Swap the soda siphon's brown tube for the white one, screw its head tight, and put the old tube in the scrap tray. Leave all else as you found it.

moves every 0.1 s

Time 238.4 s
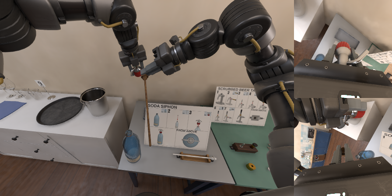C540 R498546343423560523563567539011e603536327 L488558373514592537595477521043e436496300

R544540548467540488500e513465483
R543542546471539490500e509469485
R543544543474537491500e502479491
R541547540477535492500e498487496
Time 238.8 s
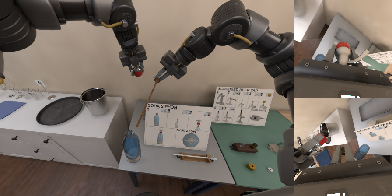C540 R514562360445579529576561478011e608524321 L488558373514592537595477521043e436496300

R540549537479534493500e495493500
R539551535482533494500e494499503
R539553533484531494500e493508507
R538555530486529495500e492510508
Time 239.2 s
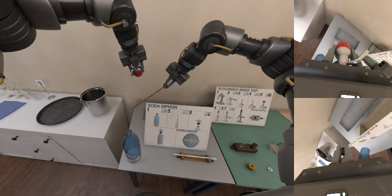C540 R530581374464589528561545434011e606524322 L488558373514592537595477521043e436496300

R536556528487528495500e491512509
R535556526489526496500
R534558524490524496500
R533560522491522496500
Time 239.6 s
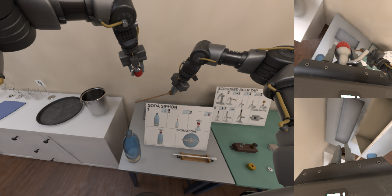C540 R543603384478595524536530412011e604531326 L488558373514592537595477521043e436496300

R531561520492520496500
R530562519493519496500
R529563517494517496500
R527564515495516496500e486535510
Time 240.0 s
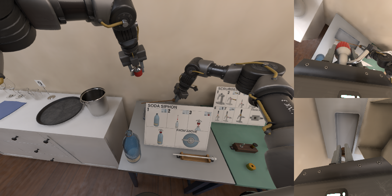C540 R555626391488598518514520403011e599543330 L488558373514592537595477521043e436496300

R525565512496514496500e486535509
R522564510497514497500e484535508
R518561508498513497500e483538506
R512549505499510497500
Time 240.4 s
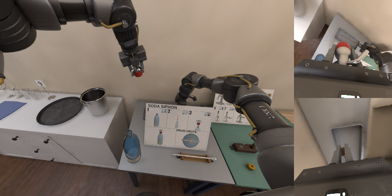C540 R564650395496599515497515401011e593557333 L488558373514592537595477521043e436496300

R506536502499507498500
R502518500500504499500
hold
R499501499
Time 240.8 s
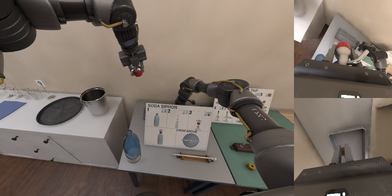C540 R565656395498599515492515401011e590563334 L488558373514592537595477521043e436496300

hold
hold
R500508498500501500500
R500516496
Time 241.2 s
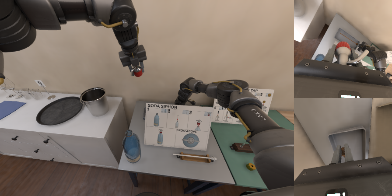C540 R565658395498599515491515401011e590564334 L488558373514592537595477521043e436496300

R501521495
R501520497500501500500
R500519499
R500517499
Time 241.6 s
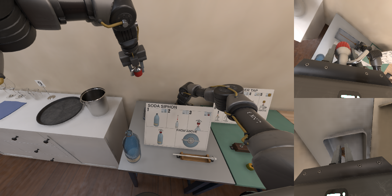C540 R565666394498599515490515402011e589569333 L488558373514592537595477521043e436496300

R500516500
R500513500500500500516
R500509499
hold
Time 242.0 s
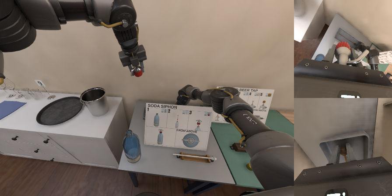C540 R565671394498599515490514402027e587573333 L488558373514592537595477521043e436496300

hold
hold
hold
hold
R500489500
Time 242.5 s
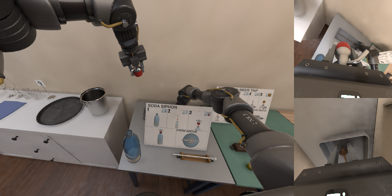C540 R565671394498599515490514402027e587573333 L488558373514592537595477521043e436496300

R500478500
R500463500
R499455499
R498444498500499501500e516462498
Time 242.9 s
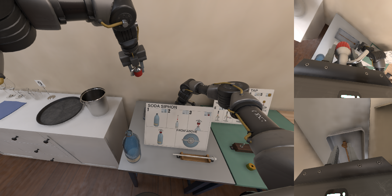C540 R565657394498599515490515402027e591565333 L488558373514592537595477521043e436496300

R496436495500498502503e518457496
R496431491500497504500
R495429486500496506504
R496430480500496507500
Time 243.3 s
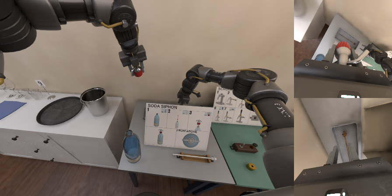C540 R564631390492598516494515401031e600550331 L488558373514592537595477521043e436496300

R497431474501495508500e533457479
R501438465500495508500e538460473
R505444455500495507504e542464467
R512459446499496505500e545476463
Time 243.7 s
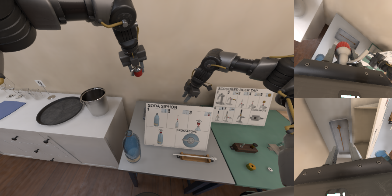C540 R564608377482597517498517401035e614535321 L488558373514592537595477521043e436496300

R518474439499497504500e547483458
R525493435498498502500e545494458
R528509434497500500503e543506459
R530523437497501497500e537515464
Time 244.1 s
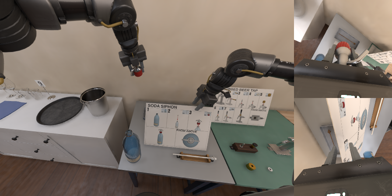C540 R573606353480597515499515401038e631532305 L488558373514592537595477521043e436496300

R531531441497502496500
R531538444496502495500
R531542447496503495500
R531546450497503494500
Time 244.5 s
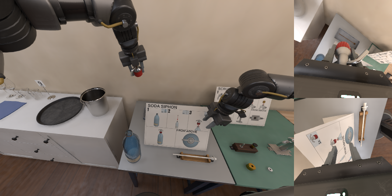C540 R585621332487598512497512401038e643541293 L488558373514592537595477521043e436496300

R531548453497503493503
R530550456497504493500
R529551458497504493504
R528552461497504493500
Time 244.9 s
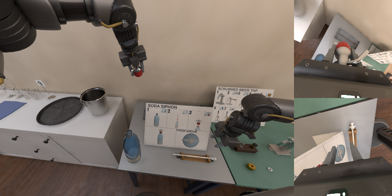C540 R597640315497600509493509401042e649551284 L488558373514592537595477521043e436496300

R526551464497504493500
R520542473498503494500
R514531482499502496500
R507516492
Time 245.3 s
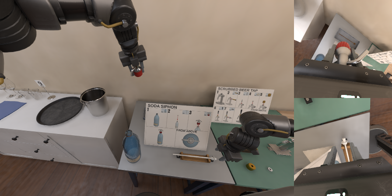C540 R604655306504600506490507401042e651557280 L488558373514592537595477521043e436496300

R502506497500500499500
hold
hold
hold
hold
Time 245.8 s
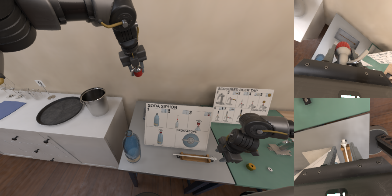C540 R604656306504600506490507401042e651558280 L488558373514592537595477521043e436496300

R501508500
R502516501
R503522500
R502522501500500500493
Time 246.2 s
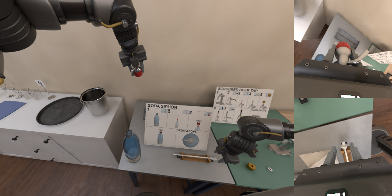C540 R605662306504600506490506401042e650560281 L488558373514592537595477521043e436496300

R502521501
R501519501500500500488
R500517500
R500515500
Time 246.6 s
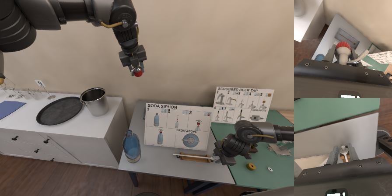C540 R605669306504600506490506401030e649563283 L488558373514592537595477521043e436496300

R500510500
hold
hold
R500499500500500500470
hold
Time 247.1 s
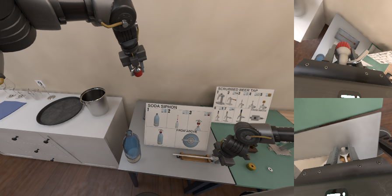C540 R605671306504600506490506401030e648564284 L488558373514592537595477521043e436496300

hold
hold
hold
hold
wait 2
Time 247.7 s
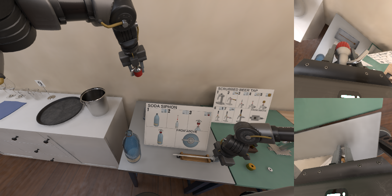C540 R605671306504600506490506401011e648564284 L488558373514592537595477521043e436496300

R500491499
R500481500
R499471500
R498467501500499501500
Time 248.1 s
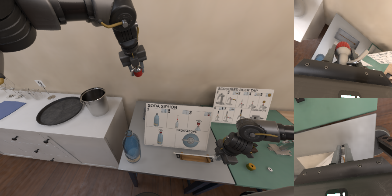C540 R605663306504600506490506401011e650561282 L488558373514592537595477521043e436496300

R487466508500490505500
R475468517499480509500
R458470527500472512500
R448470533501470514500
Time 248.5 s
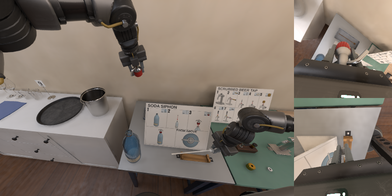C540 R594651314491599505516507401011e650558282 L488558373514592537595477521043e436496301

R441469535504469515500
R441467533506470515500e485488528 Le500501500
R441465530508471514500
R440462527510471514500
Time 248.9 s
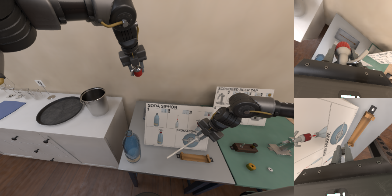C540 R572638326471595505550520416011e644553293 L488558373514592537595477521043e436496300

R440460525512470515500
R440459523513470515500
R441458520515471515500
R441455517517471515500e486488518
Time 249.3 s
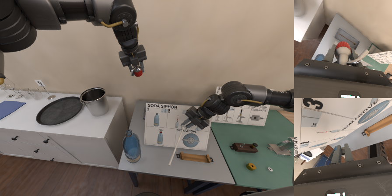C540 R549623334451587506572544447011e638550301 L488558373514592537595477521043e436496300

R442454513519471515500
R443451511521471515500
R443449507522471516500
R445448504523472516500
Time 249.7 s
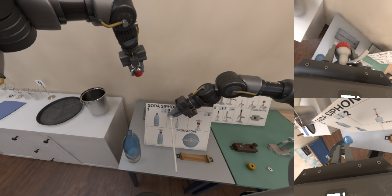C540 R528604338433574505573567491011e632546308 L488558373514592537595477521043e436497300

R446447500525472517500e486492513
R447445497527472517500
R449444492528474518500
R450441489529475519500
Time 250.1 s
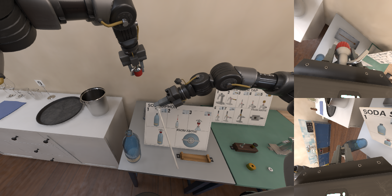C540 R508583337417556501551576541011e626542314 L488558373514592537595477521043e436496300

R453441485529476519500
R455440481530477520500e481496514
R459441477530478521500e482496513
R461440474531480522500e481496513
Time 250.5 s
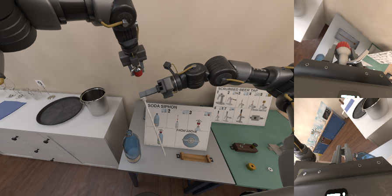C540 R491561329406534492515560579011e619541319 L488558373514592537595477521043e436497300

R464440470532481524500e480501514
R467440466532483525500e479501514
R473447467530486525500
R479455470528489524500
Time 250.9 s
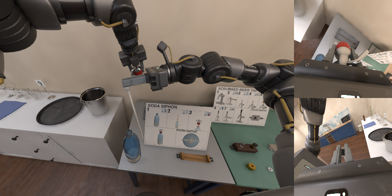C540 R479539317402509480483522596011e611540324 L488558373514592537595477521043e436496300

R487470478522493520500
R493483486515496514500
R498493494508498508500
hold
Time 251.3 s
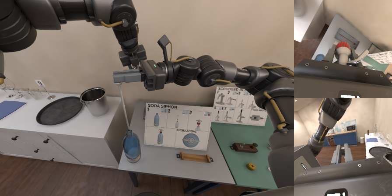C540 R476532312403496476476500597011e607544327 L488558373514592537595477521043e436496300

hold
hold
R499506500
R499512500499500500500
R499517500
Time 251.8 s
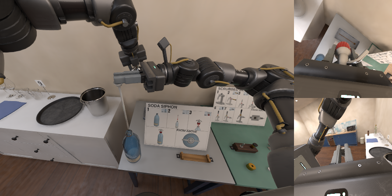C540 R476534313403496475475500597011e607546327 L488558373514592537595477521043e436496300

R500520500499500500500
R500524500
R500531500e501516500
R500543499
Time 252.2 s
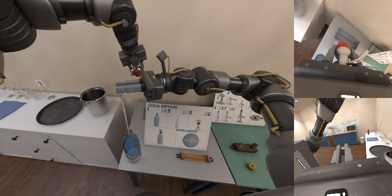C540 R476543313403496475475501597011e607552327 L488558373514592537595477521043e436496300

R500555499
R500564500
R501565500
R501565500e500542493
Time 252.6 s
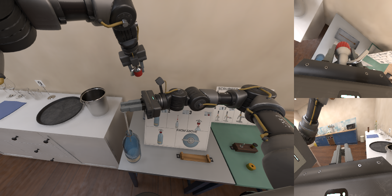C540 R476566313403496476475501597011e607567326 L488558373514592537595477521043e436497300

R500565499e499537493
R500562499
R500559499
R500545499
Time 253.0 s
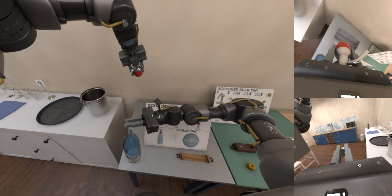C540 R476589312403496475475501597011e607582323 L488558373514592537595477521043e436496300

R500532500
R500522499
R500517499500500499522
R500510499
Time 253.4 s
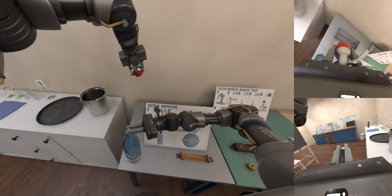C540 R476600312403496475475501597011e606587321 L488558373514592537595477521043e436496300

R500505500
hold
hold
hold
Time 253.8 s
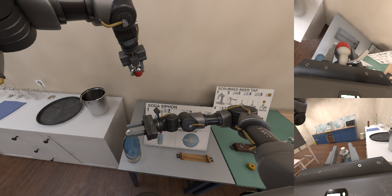C540 R476601312403496475475501597033e606588321 L488558373514592537595477521043e436496300

hold
hold
hold
R508498502500501500532
R516498504500501500540
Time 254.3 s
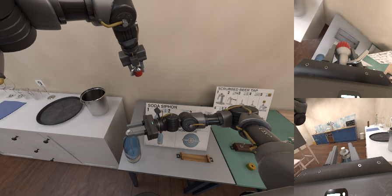C540 R478601313403497476476501597040e607588321 L488558373514592537595477521043e436496300

R525498506500501500540
R526502506501500499540
R520518504501501496540e515493493
R511537503502501493534 L500500498500501501500
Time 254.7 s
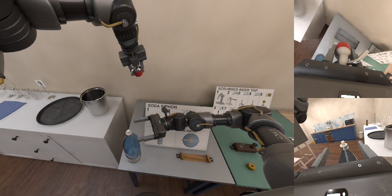C540 R486605315403500477477501597098e614585317 L488558373514592537595477521043e436497300

R504552501502502491500 L497505491499505502500
R502556500502502491500 L495510480497510504500
R503557499502502491500 L492518462495515505500e476494494
R504556498502502490500 L491525447494519507500e470493493
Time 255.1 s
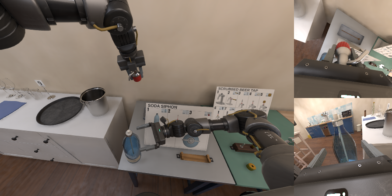C540 R488625315403511479479501598110e613590316 L486563363514594532598483508043e432495299

R500548497502502490500 L490529436493521508500e469494493
R494538497502503492500 L489529432492522508500e474496493
R486525496501502495500 L489529431491522509500e480497494
R480514495 L488529430490522509500e486498495
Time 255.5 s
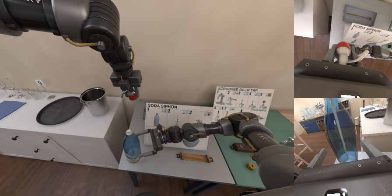C540 R485639314404521482482501598110e609595316 L482574338510598519598493481043e421494297

R477506496 L489528431488522510500e493498498
R477505496 L489526436488521510500e499500500
R478504496 L492522449489518508500e503502503
R481504496500500500460 L494517464491514506500e505504504
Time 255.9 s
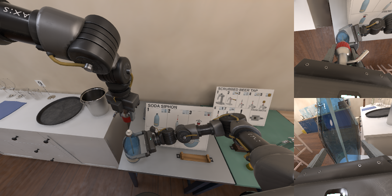C540 R476641312404521482482501598110e602599318 L479584316502600504590500457043e420494297

R488502498500500500460 L497510482494508503500e504503503
R495501499500500500460 L499504493
R499500500500500500460
R500500500500500500490
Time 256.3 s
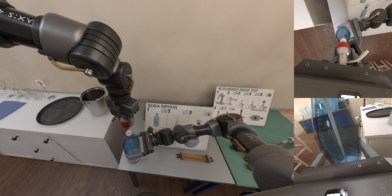C540 R474642312404521482482501598095e599600319 L478586313500600500588500453043e420494297

R500500500500500500490
R500500500500500500490
R500503500
R500506500 L500500500
hold
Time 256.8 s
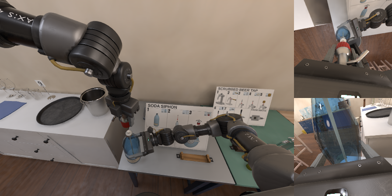C540 R474642312404520482482501598096e598600319 L478586313500600500588500453043e420494297

hold
hold
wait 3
L499500502
hold
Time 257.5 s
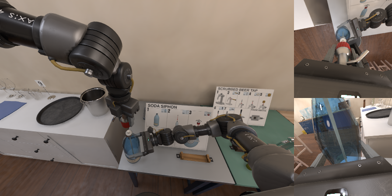C540 R474642312404520482482501598096e598600319 L478586314500600501588500453043e420494298

hold
hold
L500507500
L500516499
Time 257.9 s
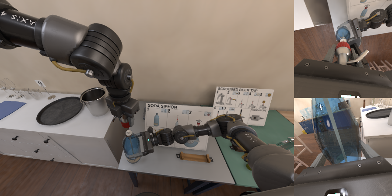C540 R474642312404520482482501598096e598600319 L478587314500600501588500453043e420495298

L500526499
L500530500
L499529500
L499525500
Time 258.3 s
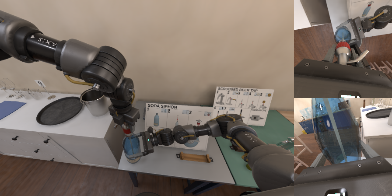C540 R474642312404520482482501598096e598600319 L478598313500600500588500453043e422501303

L499518500
L500513500
L500509501
L499507501
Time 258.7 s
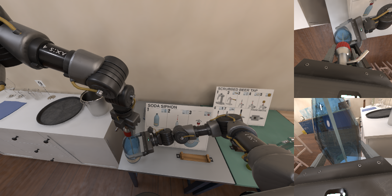C540 R474642312404520482482501598096e598600319 L478603313500600500588500453043e422505306

L499504501
hold
hold
L500502500
L500504501500502500500
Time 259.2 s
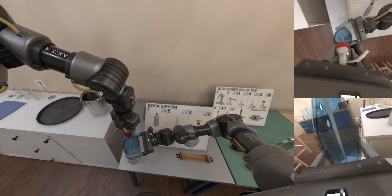C540 R474642312404520482482501598096e598600319 L478604313500600501588500453043e423506306

L499504501500510500500
L500502501500521500500e503497498
L500501501500540500500
L500502501500556500500
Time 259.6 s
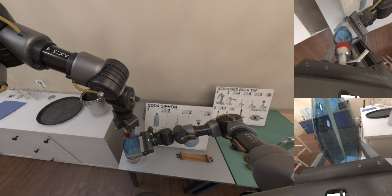C540 R474641312404520482482501598096e599600319 L478605313500600500566500425043e423506306

L500502501500565500500e505494497
L500502501500568500500
L500502501499569500500
L500502501499568500500
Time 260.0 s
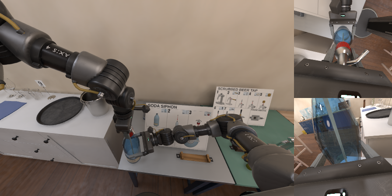C540 R474641312404520482482501598096e598600319 L478605313500600500484500401043e424504305

L500502501499568500500e504494497
L500502501499564500540
L500502501499544500540
L500502501499520500540
